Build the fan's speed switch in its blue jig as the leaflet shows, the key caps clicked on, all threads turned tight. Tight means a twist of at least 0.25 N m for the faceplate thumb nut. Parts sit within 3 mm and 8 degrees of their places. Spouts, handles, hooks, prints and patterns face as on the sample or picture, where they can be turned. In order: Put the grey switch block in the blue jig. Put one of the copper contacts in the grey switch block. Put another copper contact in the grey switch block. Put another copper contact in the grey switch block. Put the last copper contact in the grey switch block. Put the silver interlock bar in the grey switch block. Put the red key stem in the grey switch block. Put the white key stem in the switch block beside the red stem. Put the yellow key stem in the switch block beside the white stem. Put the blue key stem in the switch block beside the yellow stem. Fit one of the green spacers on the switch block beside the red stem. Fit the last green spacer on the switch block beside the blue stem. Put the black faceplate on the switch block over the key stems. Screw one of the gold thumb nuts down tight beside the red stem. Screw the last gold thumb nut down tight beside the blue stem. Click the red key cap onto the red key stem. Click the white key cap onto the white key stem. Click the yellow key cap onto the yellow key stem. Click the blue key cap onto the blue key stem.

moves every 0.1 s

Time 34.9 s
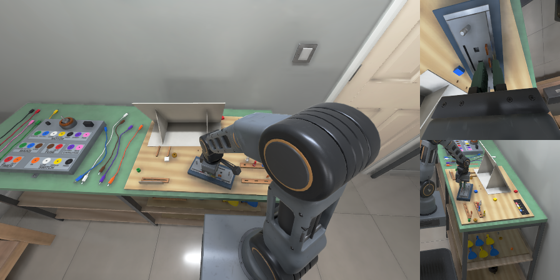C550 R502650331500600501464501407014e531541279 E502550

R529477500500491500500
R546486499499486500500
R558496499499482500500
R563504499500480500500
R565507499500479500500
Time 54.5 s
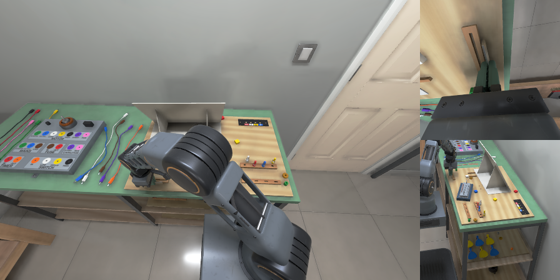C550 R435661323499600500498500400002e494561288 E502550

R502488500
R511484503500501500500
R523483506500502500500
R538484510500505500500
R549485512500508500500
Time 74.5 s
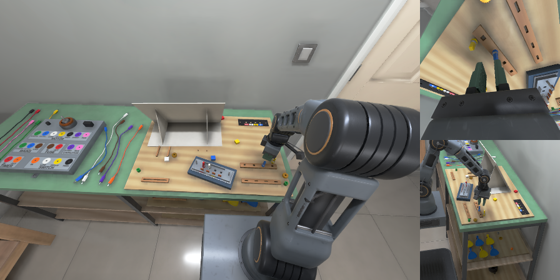C550 R566647348499600500448500415019e548542285 E502550

R536509507
R522509504500501500500
R509506502
R503502501
hold
hold
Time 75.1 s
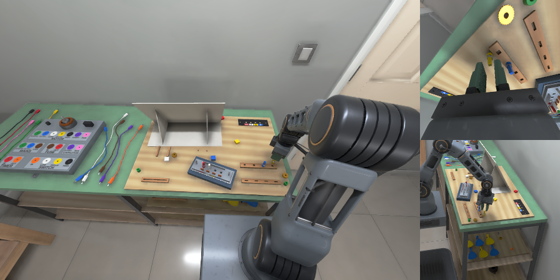C550 R575650349499600500446500416019e553545289 E502550

R500507500
R501514499
R501516499
R500513500
R500509500
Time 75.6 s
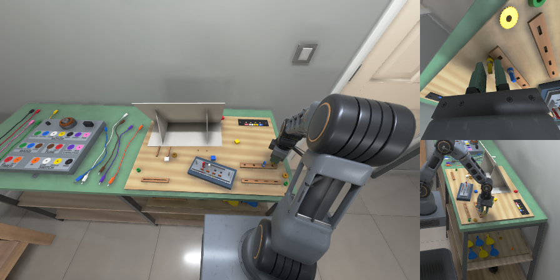C550 R575655349499600500446500416019e554546293 E502550

R500506500
hold
hold
R500500500500500499481
hold
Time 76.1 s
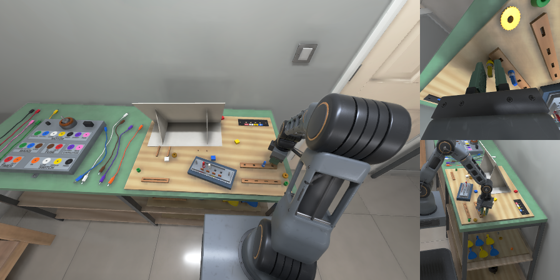C550 R575657349500600500446500416019e554547294 E502550

hold
hold
hold
hold
hold
hold
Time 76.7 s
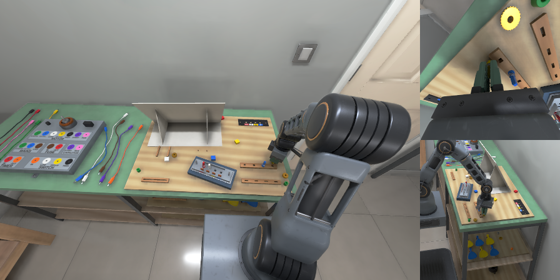C550 R575657349500600500446500416007e554547293 E502550

R500492500
R498484500
R489474498500499500500
R477470495500498500500
R460475491500497500500
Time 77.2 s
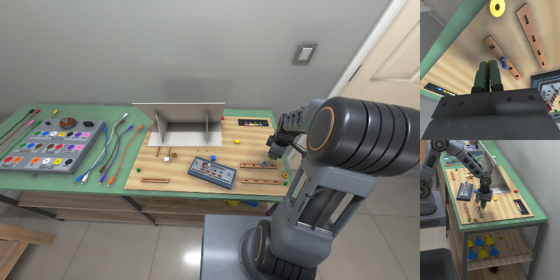C550 R568646348500600501448501415006e550543286 E502550

R447484489500496500500
R440492488500495501500
R439495487500495501500
R439497487500495501500
R438497487499495500500
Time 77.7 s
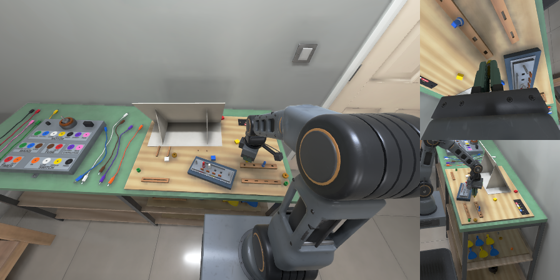C550 R537642341500600501455501410006e541540276 E502550

R437497487499495500500
R438498487500495501500
R443503488500496501500
R451507490500497501500
R467511493500498501500
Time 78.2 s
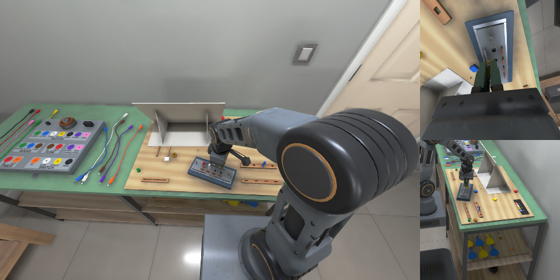C550 R508643335500600501462501407006e535540275 E502550

R482512496
R493509499
hold
hold
hold
R500504500
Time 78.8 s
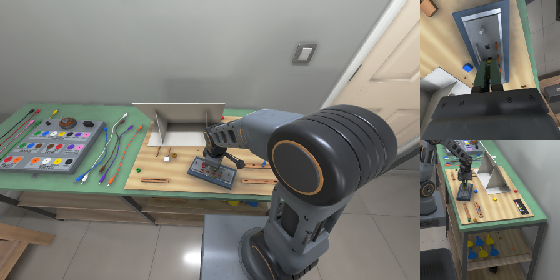C550 R505646335500600501462501407006e533540277 E502550

R500507500
R500507500
R500505500
R501505500
R500506500
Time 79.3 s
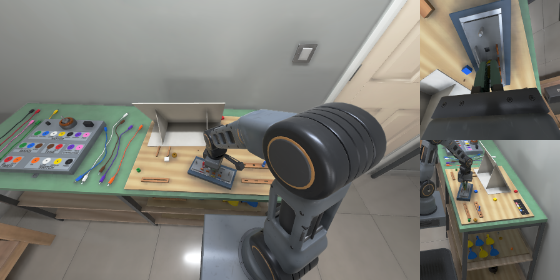C550 R505649335500600501462501407006e532541279 E502550

R500506500
R500505500
hold
R500502500
hold
hold
R500500500
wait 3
R500500500500500500510
R500500500500500500507
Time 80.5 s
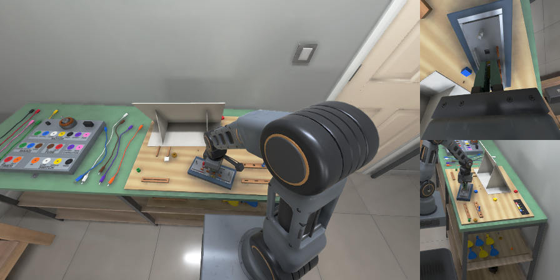C550 R505651335500600501462501407006e531541280 E502550

hold
hold
hold
hold
hold
hold
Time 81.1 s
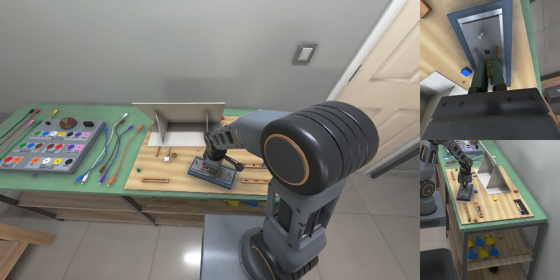C550 R505651335500600501462501407013e531541280 E502550

R500494500
R501487500
R501482500
R504481501500499499500
R515486503500498499500
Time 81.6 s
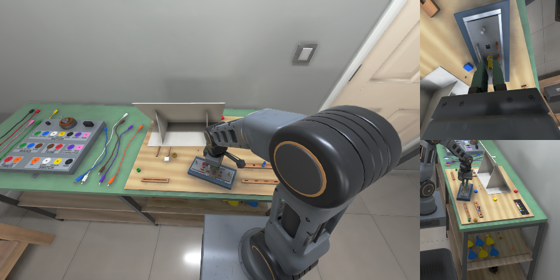C550 R506644335500600501463501407013e534540276 E502550

R529492505499496500505
R543499508499492500500
R552503510500489500500
R557506510500487500500
R559507510500487500500
